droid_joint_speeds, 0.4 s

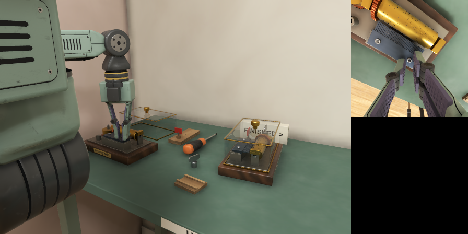R joints -86 109 82 113 69 90 -52, 616 197 900, 0 0 -100, 41 -91 0, 13. Torso joints 593. Base. Camera 80 -282 1143, 84 47 -28, 48 -88 -3

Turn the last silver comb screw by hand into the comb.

[0.03, -0.02, 0.01, -0.01, 0.02, 0.00, -2.18, 0.89, 0.001, 0.000, 0.000, 0.000]
